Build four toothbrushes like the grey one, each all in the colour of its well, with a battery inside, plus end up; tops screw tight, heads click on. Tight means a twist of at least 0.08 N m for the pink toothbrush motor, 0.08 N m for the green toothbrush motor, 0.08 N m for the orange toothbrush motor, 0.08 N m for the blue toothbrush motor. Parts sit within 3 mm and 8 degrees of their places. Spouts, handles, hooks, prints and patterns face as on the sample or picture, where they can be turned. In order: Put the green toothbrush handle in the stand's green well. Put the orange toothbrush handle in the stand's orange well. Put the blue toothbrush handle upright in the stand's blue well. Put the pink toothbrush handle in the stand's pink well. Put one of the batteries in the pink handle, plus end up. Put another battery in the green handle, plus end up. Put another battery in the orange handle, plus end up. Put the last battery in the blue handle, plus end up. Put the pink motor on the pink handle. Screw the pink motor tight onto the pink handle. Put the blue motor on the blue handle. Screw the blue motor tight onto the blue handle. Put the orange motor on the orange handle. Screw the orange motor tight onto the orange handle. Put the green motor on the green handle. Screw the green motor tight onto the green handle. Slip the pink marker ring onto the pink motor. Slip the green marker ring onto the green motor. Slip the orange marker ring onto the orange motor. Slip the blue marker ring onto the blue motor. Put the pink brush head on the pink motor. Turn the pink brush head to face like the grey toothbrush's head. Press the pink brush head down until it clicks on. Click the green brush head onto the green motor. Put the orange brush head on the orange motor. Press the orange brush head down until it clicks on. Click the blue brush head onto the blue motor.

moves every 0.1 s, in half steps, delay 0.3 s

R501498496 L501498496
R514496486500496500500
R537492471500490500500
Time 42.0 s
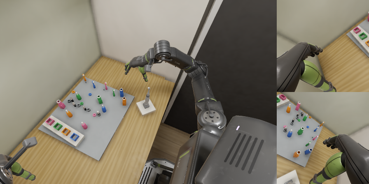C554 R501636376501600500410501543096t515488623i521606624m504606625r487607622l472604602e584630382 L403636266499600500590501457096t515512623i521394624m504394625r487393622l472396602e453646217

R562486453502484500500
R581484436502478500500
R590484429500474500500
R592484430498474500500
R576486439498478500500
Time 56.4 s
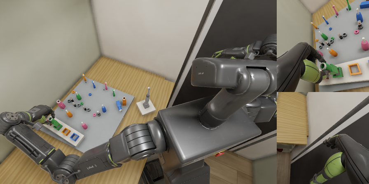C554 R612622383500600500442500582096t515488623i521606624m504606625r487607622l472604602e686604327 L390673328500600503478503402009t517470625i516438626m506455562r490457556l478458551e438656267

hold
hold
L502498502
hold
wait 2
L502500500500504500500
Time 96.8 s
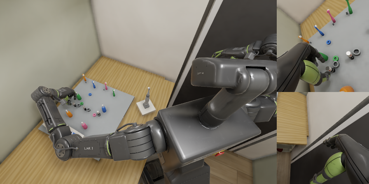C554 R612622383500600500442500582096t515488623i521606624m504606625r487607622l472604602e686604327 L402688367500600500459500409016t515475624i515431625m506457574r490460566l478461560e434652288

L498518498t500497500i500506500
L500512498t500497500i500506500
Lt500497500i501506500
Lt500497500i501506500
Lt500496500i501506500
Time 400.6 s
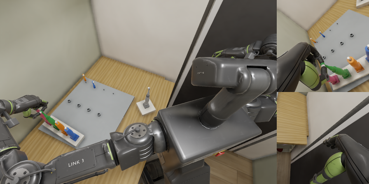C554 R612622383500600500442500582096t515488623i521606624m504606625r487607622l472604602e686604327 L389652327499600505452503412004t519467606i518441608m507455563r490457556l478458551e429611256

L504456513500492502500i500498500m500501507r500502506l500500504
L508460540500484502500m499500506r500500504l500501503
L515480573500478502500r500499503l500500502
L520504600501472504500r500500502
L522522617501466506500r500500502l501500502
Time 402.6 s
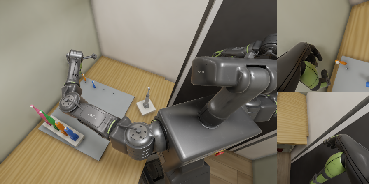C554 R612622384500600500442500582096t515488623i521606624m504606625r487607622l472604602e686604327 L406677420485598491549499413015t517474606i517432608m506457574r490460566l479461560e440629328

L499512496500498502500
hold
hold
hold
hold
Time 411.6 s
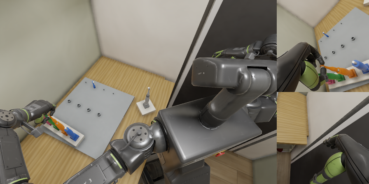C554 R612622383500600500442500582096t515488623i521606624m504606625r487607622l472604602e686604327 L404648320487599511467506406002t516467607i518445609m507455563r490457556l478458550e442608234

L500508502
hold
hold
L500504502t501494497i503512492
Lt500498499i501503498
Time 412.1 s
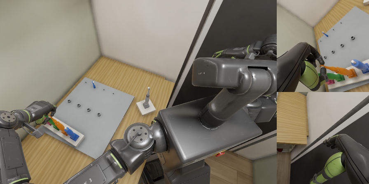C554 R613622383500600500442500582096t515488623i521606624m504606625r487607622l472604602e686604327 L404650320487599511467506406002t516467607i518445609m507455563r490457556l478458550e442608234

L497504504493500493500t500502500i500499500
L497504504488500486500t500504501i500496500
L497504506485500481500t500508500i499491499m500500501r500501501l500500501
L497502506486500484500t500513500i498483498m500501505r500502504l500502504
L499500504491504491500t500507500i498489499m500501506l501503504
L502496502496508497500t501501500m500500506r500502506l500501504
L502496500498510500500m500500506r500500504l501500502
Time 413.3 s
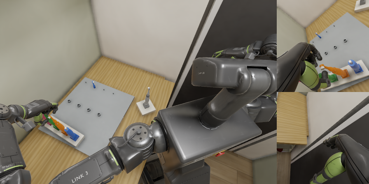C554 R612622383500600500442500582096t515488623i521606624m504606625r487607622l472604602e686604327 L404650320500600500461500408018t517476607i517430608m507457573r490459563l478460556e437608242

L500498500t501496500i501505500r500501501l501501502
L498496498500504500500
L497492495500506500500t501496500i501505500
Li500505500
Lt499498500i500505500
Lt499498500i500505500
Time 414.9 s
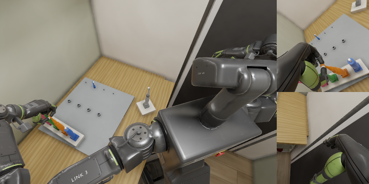C554 R612622383500600500442500582096t515488623i521606624m504606625r487607622l472604602e686604327 L403650320500600500455500411001t518467606i519444608m507457572r490460564l479461558e436609243

Lm500500497l500500498
Lm500500497r500500497l500500498
hold
Lt500490494i501511493m500500497r500499497l500499498
L502502500t502482489i503518487m500499498r500499499
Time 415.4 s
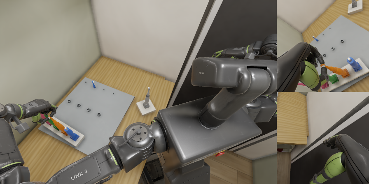C554 R612622383500600500442500582096t515488623i521606624m504606625r487607622l472604602e686604327 L403650320500600500452500412001t518466607i520444608m507457568r490460560l479461554e435609244

L502504500t503475482i503523480m500499498r499499499l500499499
L502510500m500499498r499499499l500499499
L500516502t505474482i505525479
L498524500r500499499l500499499
L496530497m500500499r500499499
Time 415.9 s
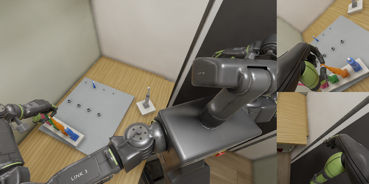C554 R612622383500600500442500582096t515488623i521606624m504606625r487607622l472604602e686604327 L403650320500600501452500412001t516466606i519444609m507456564r490459558l479460552e435609243

L497530495
L497528495
hold
L496520497
L496508501
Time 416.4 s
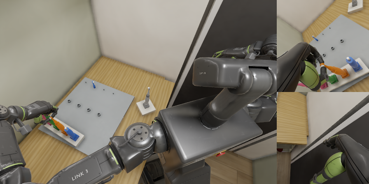C554 R613622383500600500442500582096t515488623i521606624m504606625r487607622l472604602e686604327 L404652320500600501452501412001t518465606i518443608m507455563r490458557l478459551e436609243

L497496504
L499496504
L502496502
hold
hold
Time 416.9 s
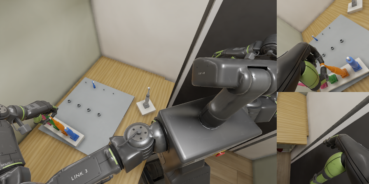C554 R612622383500600500442500582096t515488623i521606624m504606625r487607622l472604602e686604327 L403652320500600500452500412001t518465606i518443608m507455563r490458557l478459551e435609243

hold
hold
L500498502500492500500
L500498500500486500500
L500498500498482502500
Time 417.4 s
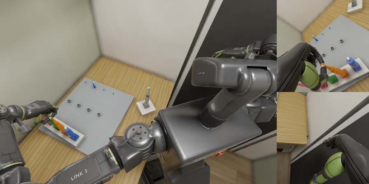C554 R612622383500600500442500582096t515488623i521606624m504606625r487607622l472604602e686604327 L403652320500600500452500412001t518465606i518443609m507455563r490458557l478459551e435609243

L500498500498482502500
hold
L502498500500496500500
hold
hold
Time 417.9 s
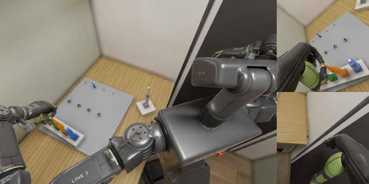C554 R612622383500600500442500582096t515488623i521606624m504606625r487607622l472604602e686604327 L403652320500600500464500407001t517465606i518443609m507455563r490458557l478459551e437608241

L500496502t503480487i505521486r500499499
Lt501493496i502508496
Lt500501500i500499500r500501500
Lt500503500i499497499r500501500
Lt500506501i499495499
L502494502t499511501i498488499m500501505r500501504l500500503
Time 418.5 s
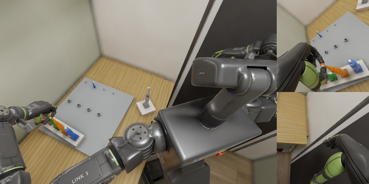C554 R612622383500600500442500582096t515488623i521606624m504606625r487607622l472604602e686604327 L403652320500600500464500407001t517465606i519444609m507455563r490457556l478459551e437608241

L503474507500494500500t500507500i499490499m500502507l500501503
L505456517500484500500t500502499i499494499m500501509r500501507l501503504
L515464549498470500500i500499500l501502504
L523488583498460500500i500501500m499499504r500500504l500500503
L529514608500450502500r500500502l500500503
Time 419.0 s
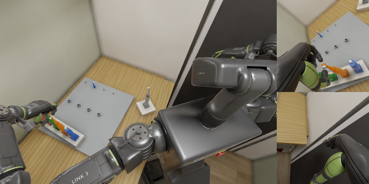C554 R612622383500600500442500582096t515488623i521606624m504606625r487607622l472604602e686604327 L403648321500600500468500405016t517476607i517432608m507457568r490459560l478459554e437607241

L531530620500442502500r500500502
L534540627502440500500m500500501
L534542627502440500500l500500501
L535542625502440502500
L533542625502440502500
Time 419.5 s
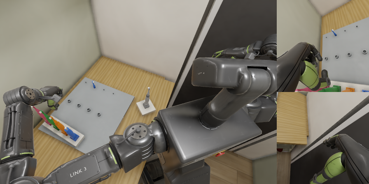C554 R612622383500600500442500582096t515488623i521606624m504606625r487607622l472604602e686604327 L410649345500600499510499401015t517474606i517432608m506456573r490460565l478461559e431609253

L533542625502440502500e481554643
L533544625500438502500
L533546623500438502500
L532554616500440502500
L527568599500442502500
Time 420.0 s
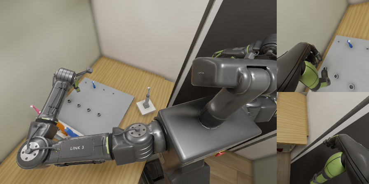C554 R612622383500600500442500582096t515488623i521606624m504606625r487607622l472604602e686604328 L419661379501600500561499421015t517474606i517432608m506457574r490460566l478461559e425623288

L522582578500444502500
L513580545500456502500
L505566519500470502500
L500536502500484502500
L500512498
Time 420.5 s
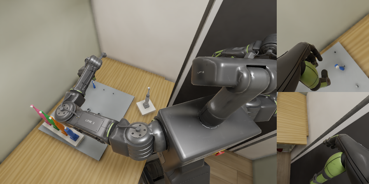C554 R612622384500600500442500582096t515488623i521606624m504606625r487607622l472604602e686604327 L427679406501600500593499462015t517474606i517432608m506457574r490460566l478461559e437635321

hold
hold
hold
hold
L499498496
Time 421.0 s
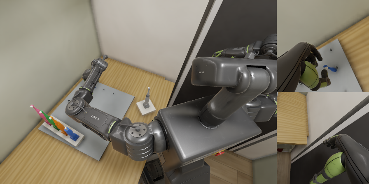C554 R612622384500600500442500582096t515488623i521606624m504606625r487607622l472604602e686604327 L427686407500600500596500472015t517474606i517432608m506457574r490460566l478461559e439637323

L499496494
hold
hold
hold
L500508498t500495500i500505500
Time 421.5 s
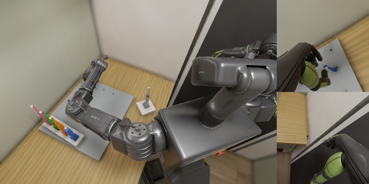C554 R612622384500600500442500582096t515488623i521606624m504606625r487607622l472604602e686604327 L427686406500600500596500472015t517474606i517432608m506457574r490460566l478461559e438637323

L500518498
L500522498i500505500e502502500
L500518498i500505500
L500508500i501505500
L500502498500502500500t500499500i501505500
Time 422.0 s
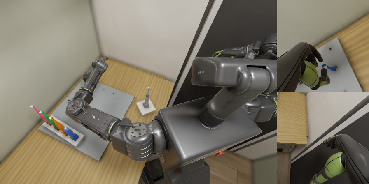C554 R612622384500600500442500582096t515488623i521606624m504606625r487607622l472604602e686604327 L427689406500600500596500472008t517469606i518436608m506457574r490460566l478461559e439638323

Lt500497500i501505500
Lt500497500i500505500
Lt500496500i500505500
Lt500498499i500503498
Lt501494496i502507495m500500497r500500498l501500498
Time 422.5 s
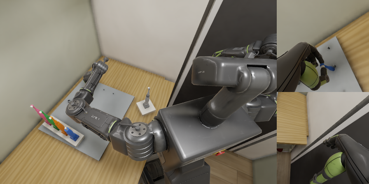C554 R612622384500600500442500582096t515488623i521606624m504606625r487607622l472604602e686604327 L427690407500600500596500471002t517467607i519443609m506457574r490460566l478461559e439638323

Lt502489493i503511492r500500497
Lt502488493i503512492m500500497l501499497
Lt501487494i500513492m500500497r500500497
L500494498m500500497r500500497l501499498
L500470498500506502500t502487494m500500497l500500498
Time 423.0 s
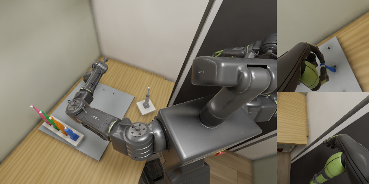C554 R612622384500600500442500582096t515488623i521606624m504606625r487607622l472604602e686604327 L427690407500600500596500471000t518466606i523444608m506457571r490460563l479461557e439638323

L499440496500514502500m500500497r500500497l500500498
L497412481502528500500
L495398465502542500500i502514491m500500497r500499497l500499498
L492402438502550502500
L491418414500552502500
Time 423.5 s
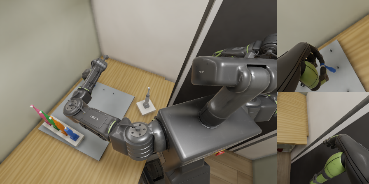C554 R612622384500600500442500582096t515488623i521606624m504606625r487607622l472604602e686604327 L427679405499600500592501460000t517465606i520443609m506456567r490460559l479460554e435634319

L490438395500552500500m500499498r500499498l500499498
L490454385500552500500
L489464379500554500500
L489466379502554500500m500499499r499499499
L489466379502552500500
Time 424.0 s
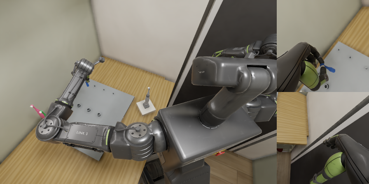C554 R612622384500600500442500582096t515488623i521606624m504606625r487607622l472604602e686604327 L425660382497600502563503423001t517465606i518443609m506456563r490458556l478458551e425623288

L489466381502552500500e540442361
L489466381502552498500
L487468380502552498500
L485468380500552498500
L484466382500552498500
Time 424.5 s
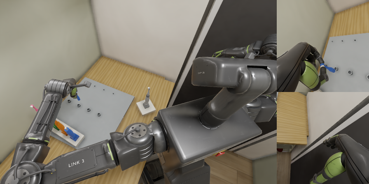C554 R612622383500600500442500582096t515488623i521606624m504606625r487607622l472604602e686604327 L422651350497600505519505402002t517465606i518443609m506455562r490458556l478458551e433608249

L488472387502550498500
L489480393502548498500e535520457
L491496420501536496500
L492510450500524498500
L494512477498512498500
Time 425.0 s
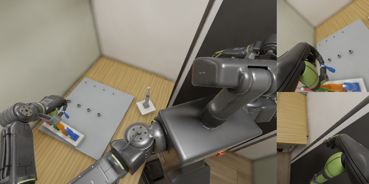C554 R612622383500600500442500582096t515488623i521606624m504606625r487607622l472604602e686604327 L418643319499600508473507404002t517465606i518443609m506455562r490458556l478458551e446607229

hold
hold
hold
hold
hold
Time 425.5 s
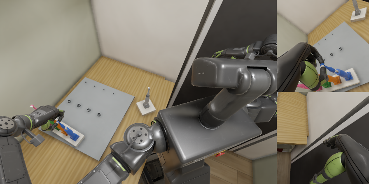C554 R612622383500600500442500582096t515488623i521606624m504606625r487607622l472604602e686604327 L417645312501600508463508408002t517465606i518443609m506455562r490458556l478458551e448608228

hold
L501500504
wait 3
L501502504498502500500
L501506504498506500500
L501508504498508500500
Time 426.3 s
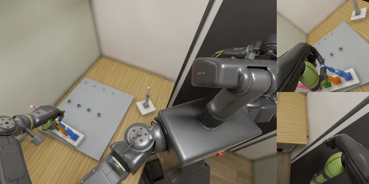C554 R612622383500600500442500582096t515488623i521606624m504606625r487607622l472604602e686604327 L417645312501600508463508407002t517465606i518443609m506455562r490458556l478458551e448608228

L501508504
L502510502498502500500
L502512500
L502512502
L500510502
